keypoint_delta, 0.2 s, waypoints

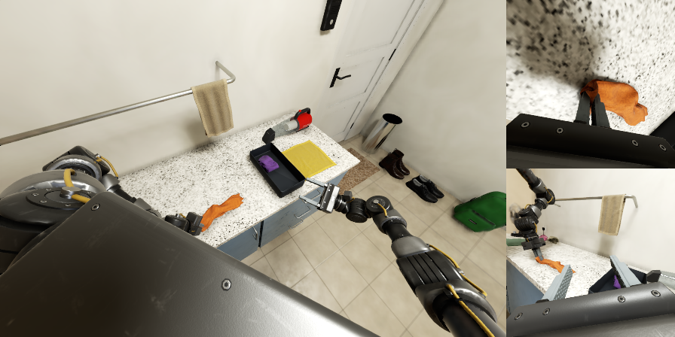R 216 601 364, -90 -9 42, 42 -38 82, 70. L -238 765 262, 15 93 34, 39 -37 84, 5. Base. Head 25 52. Camera 1039, 0 79 62, 100 0 0

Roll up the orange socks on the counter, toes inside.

R500500500 L499500499510491520490509477 B500500500 E499500
